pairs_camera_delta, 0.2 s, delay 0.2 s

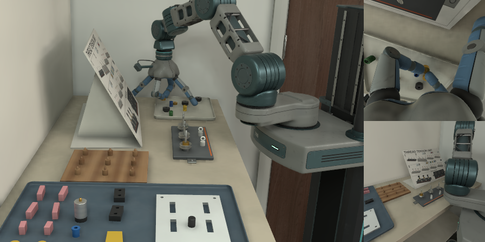R -67 -69 1731, -2 95 31, 40 -28 87, 9, tips 0 -13 127, 124 0 138, 0 15 129, -122 0 139. Base. Camera 504, 4 -95 -32

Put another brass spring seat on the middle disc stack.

position x=+26 y=-22 z=-23 rotation rx=-0.1 ry=+0.0 rz=+0.0 grip=-9 thumb thumb_x=+0 thumb_y=+3 thumb_z=-4 index index_x=+2 index_y=+0 index_z=-1 middle middle_x=+0 middle_y=-5 middle_z=-4 | base forward=+0 left=+0 turn_left=+0.0
